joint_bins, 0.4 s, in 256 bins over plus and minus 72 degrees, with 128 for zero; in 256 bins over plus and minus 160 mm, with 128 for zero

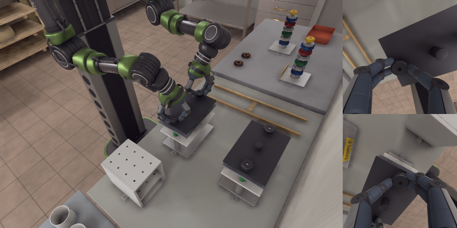R joints -10 -2 102 18 -64 152, 497 -116 206, -2 1 -100, -81 -58 1, 26, tips 0 -22 144, 12 20 145, -12 21 146. L joints -13 11 86 40 -103 84, 494 53 205, 2 0 -100, -45 -89 -1, 26, tips 0 23 144, 12 -20 146, -12 -21 146. Torso joints 825. Base. Camera 870 -501 800, -48 48 -73, 77 63 -9

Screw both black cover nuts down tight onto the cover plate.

135 132 124 158 111 77 61 128 115 132 128 139 131 128 139 131 129 120 138 130 153 163 64 128 140 132 128 119 131 128 119 131 128 128 128 128
